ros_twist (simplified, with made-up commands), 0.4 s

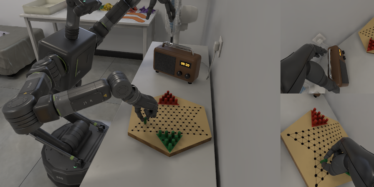R 561 -265 52, 0 0 -100, 74 67 0, 0, tips 15 35 124, 16 57 125, 6 44 71, -10 40 63, -21 39 56. L 512 137 330, 0 0 -100, -100 0 0, 96, tips 15 12 123, 21 -106 124, 4 -106 125, -13 -107 122, -28 -104 102. Base. Camera 734 -895 625, -24 78 -57, 96 29 0

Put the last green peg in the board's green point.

right_twist: {linear: {x: 0.007, y: -0.005, z: 0.075}, angular: {x: 0.00, y: 0.00, z: 0.00}}
right_gripper: {position: 0.000}
right_thumb: {thumb_x: 0.003, thumb_y: 0.004, thumb_z: -0.001}
right_index: {index_x: 0.001, index_y: -0.002, index_z: 0.000}
right_middle: {middle_x: 0.000, middle_y: 0.001, middle_z: -0.010}
right_ring: {ring_x: 0.000, ring_y: 0.000, ring_z: -0.007}
right_little: {little_x: 0.000, little_y: 0.000, little_z: -0.006}
left_twist: {linear: {x: 0.000, y: 0.000, z: 0.000}, angular: {x: 0.00, y: 0.00, z: 0.00}}
left_gripper: {position: 0.096}
left_thumb: {thumb_x: 0.000, thumb_y: 0.000, thumb_z: 0.000}
left_index: {index_x: 0.000, index_y: 0.000, index_z: 0.000}
left_middle: {middle_x: 0.000, middle_y: 0.000, middle_z: 0.000}
left_ring: {ring_x: 0.000, ring_y: 0.000, ring_z: 0.000}
left_little: {little_x: 0.000, little_y: 0.000, little_z: 0.000}
cmd_vel: {linear: {x: 0.000, y: 0.000}, angular: {z: 0.000}}
